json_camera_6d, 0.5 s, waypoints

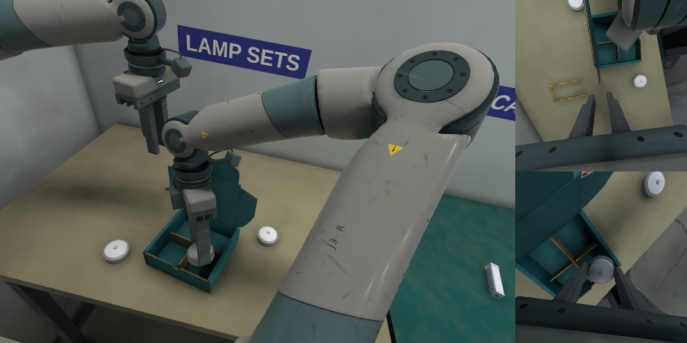R -124 167 551, -3 89 45, 43 42 -80, 56. L -225 -62 578, -13 76 63, -35 56 -75, 24. Camera 585, 13 -76 -63
{"right": {"position": [-0.124, 0.167, 0.551], "rotation": [0.904, -0.169, 0.392, 0.426, 0.418, -0.802], "gripper": 0.056}, "left": {"position": [-0.225, -0.062, 0.578], "rotation": [0.927, 0.320, -0.195, -0.352, 0.563, -0.748], "gripper": 0.024}}

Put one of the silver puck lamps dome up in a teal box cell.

{"right": {"position": [-0.128, 0.192, 0.570], "rotation": [0.904, -0.170, 0.392, 0.426, 0.418, -0.802], "gripper": 0.054}, "left": {"position": [-0.208, -0.053, 0.576], "rotation": [0.927, 0.320, -0.195, -0.352, 0.563, -0.748], "gripper": 0.024}}
